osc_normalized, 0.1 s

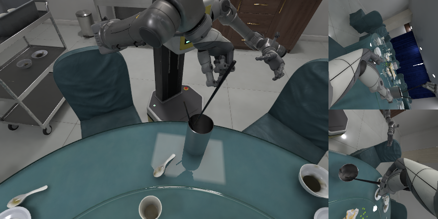R 642 -422 1138, 56 -13 -82, -7 98 -20, 0, tips 18 43 123, 19 60 125, 7 48 68, -11 46 61. L 578 61 960, 6 -99 16, -97 -1 26, 104, tips 9 10 133, 25 -112 135, 7 -113 135, -11 -113 131. Camera 844 -750 1451, -53 38 -76, 59 81 -1

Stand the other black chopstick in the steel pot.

[0.025, 0.060, 0.014, 0.046, -0.010, -0.019, 0.99, 0.000, 0.000, 0.000, 0.000, 0.000, 0.000, 0.000, 0.000, 0.000, 0.000, 0.000, 0.000, 0.000, 0.000, 0.000, 0.000, 0.000, 0.000, -1.00, 0.000, 0.000, 0.000, 0.000, 0.000, 0.000, 0.000, 0.000, 0.000, 0.000, 0.000, 0.000]
